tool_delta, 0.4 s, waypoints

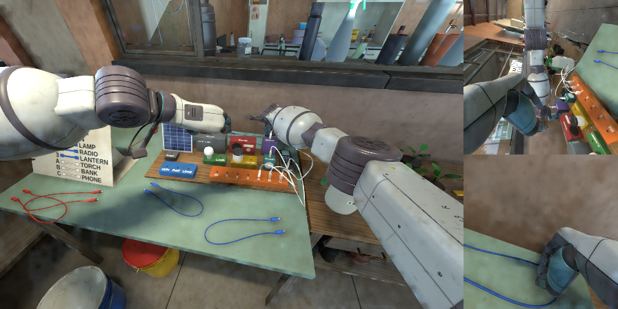R 217 587 815, 1 100 3, 44 -3 90, 0, tips 24 47 133, 28 65 135, 8 54 93. L -47 278 429, 15 69 71, -99 13 9, 12, tips 21 -35 153, 23 -81 155, 9 -54 93. Base. Camera 585, 0 66 75, 100 0 0

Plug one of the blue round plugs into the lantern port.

R499501496499499500500t500503499i500497500m500500500 L499500502500500500501t500501500i500500500m500500500 B500500500
